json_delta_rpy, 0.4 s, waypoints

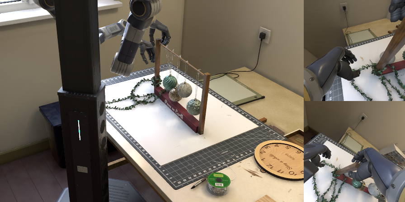R 407 -205 350, 0 0 -100, 64 -77 0, 33, tips 15 22 125, 22 71 126, 4 71 125, -13 71 122, -28 73 109. L 491 -152 207, -35 -35 -87, -70 71 0, 32, tips 15 -23 124, 21 -70 125, 4 -70 125, -12 -71 121, -28 -73 109. Camera -1387 -538 1088, 84 17 -51, 21 -98 3

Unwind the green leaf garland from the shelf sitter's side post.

{"right": {"thumb": {"thumb_x": 0.2, "thumb_y": -0.7, "thumb_z": 0.0}, "index": {"index_x": 0.0, "index_y": -0.1, "index_z": 0.0}, "middle": {"middle_x": 0.0, "middle_y": 0.1, "middle_z": 0.0}, "ring": {"ring_x": 0.0, "ring_y": 0.1, "ring_z": 0.0}, "little": {"little_x": 0.1, "little_y": 0.2, "little_z": 0.0}}, "left": {"position": {"x": 22.5, "y": 5.2, "z": -40.2}, "rotation": {"roll": 20.8, "pitch": -19.6, "yaw": -3.6}, "thumb": {"thumb_x": 0.1, "thumb_y": 0.2, "thumb_z": 0.0}, "index": {"index_x": -0.1, "index_y": 0.2, "index_z": 0.1}, "middle": {"middle_x": 0.0, "middle_y": 0.7, "middle_z": -0.6}, "ring": {"ring_x": 0.0, "ring_y": 0.1, "ring_z": 0.0}, "little": {"little_x": 0.1, "little_y": 0.2, "little_z": 0.0}}}
